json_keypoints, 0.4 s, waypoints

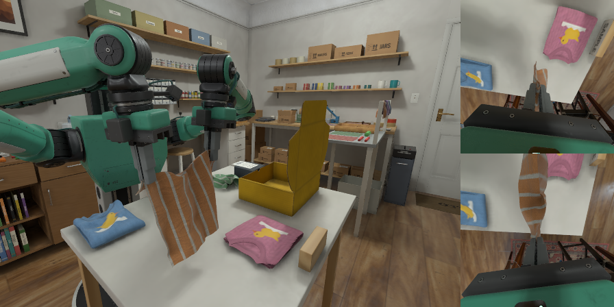R 669 -165 261, -1 9 -100, 94 35 3, 2. L 630 22 259, 1 -10 -99, 99 12 0, 8. Base. Camera 1047 -321 401, -69 68 -25, 70 71 0
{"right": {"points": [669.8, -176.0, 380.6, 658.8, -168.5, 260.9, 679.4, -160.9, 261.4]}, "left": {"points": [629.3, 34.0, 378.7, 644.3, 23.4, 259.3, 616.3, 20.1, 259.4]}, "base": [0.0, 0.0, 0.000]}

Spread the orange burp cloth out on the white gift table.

{"right": {"points": [647.9, -130.7, 406.2, 637.6, -122.9, 286.5, 656.4, -116.1, 287.0]}, "left": {"points": [612.6, 92.4, 403.6, 626.4, 78.8, 284.5, 601.6, 75.1, 284.7]}, "base": [-0.1, 0.0, 0.000]}
